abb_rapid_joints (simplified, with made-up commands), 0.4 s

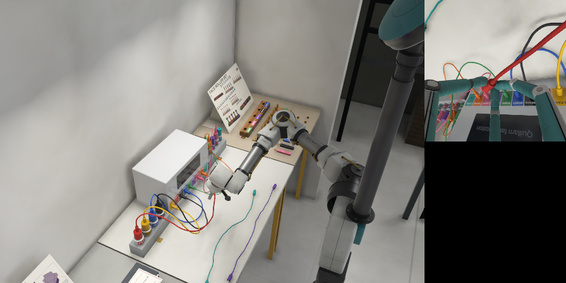R joints 98 34 -112 116 64 -94 50, 603 -194 1014, 33 -42 -84, 82 57 4, 6, tips 0 -20 198, 3 2 199, -4 2 200. Torso joints 431. Base. Camera 20 981 2341, 35 -70 -62, -90 -44 0
MoveAbsJ [97.9,34.2,-112.0,115.9,64.2,-94.3,49.8], v10, fine, tool0;
g_MoveTo 5.8;
Set_thumb [0.0,-19.9,197.8];
Set_index [3.2,2.0,199.3];
Set_middle [-3.9,1.7,199.6];
Set_torso [430.7];
Set_base [0.0,0.0,0.0];

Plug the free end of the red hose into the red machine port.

MoveAbsJ [95.7,32.4,-113.0,112.8,56.1,-84.1,31.7], v150, fine, tool0;
g_MoveTo 26.5;
Set_thumb [0.0,-0.3,191.2];
Set_index [-25.6,-14.3,183.4];
Set_middle [25.1,-14.6,183.6];
